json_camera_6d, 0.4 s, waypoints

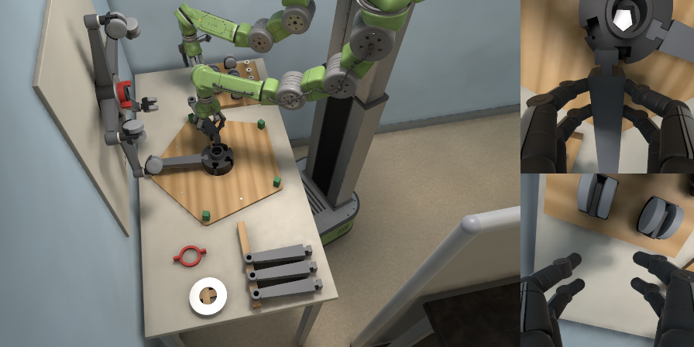R -284 -458 1717, -1 57 82, 53 70 -48, 61, tips 19 -38 146, 18 39 146, -18 39 146, -18 -38 146. L -193 -179 1534, 0 57 82, -87 40 -28, 33, tips 19 24 146, 18 -25 146, -18 -22 146, -18 24 146. Base. Camera 1259, 1 -57 -82
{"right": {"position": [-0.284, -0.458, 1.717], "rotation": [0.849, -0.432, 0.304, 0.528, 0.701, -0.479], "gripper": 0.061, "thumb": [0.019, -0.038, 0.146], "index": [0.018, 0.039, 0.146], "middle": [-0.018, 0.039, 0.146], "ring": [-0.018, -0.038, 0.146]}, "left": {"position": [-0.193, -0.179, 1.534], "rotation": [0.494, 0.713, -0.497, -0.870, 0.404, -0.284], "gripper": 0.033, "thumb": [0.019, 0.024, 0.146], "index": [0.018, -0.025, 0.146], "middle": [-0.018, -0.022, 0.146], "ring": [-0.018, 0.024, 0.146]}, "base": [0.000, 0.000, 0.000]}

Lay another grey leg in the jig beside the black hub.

{"right": {"position": [-0.283, -0.458, 1.717], "rotation": [0.849, -0.432, 0.304, 0.528, 0.701, -0.479], "gripper": 0.060, "thumb": [0.019, -0.038, 0.146], "index": [0.018, 0.039, 0.146], "middle": [-0.018, 0.038, 0.146], "ring": [-0.018, -0.038, 0.146]}, "left": {"position": [-0.193, -0.177, 1.536], "rotation": [0.496, 0.718, -0.488, -0.868, 0.404, -0.288], "gripper": 0.018, "thumb": [0.019, -0.018, 0.121], "index": [0.018, 0.031, 0.104], "middle": [-0.018, 0.032, 0.105], "ring": [-0.018, -0.031, 0.105]}, "base": [0.000, 0.000, 0.000]}
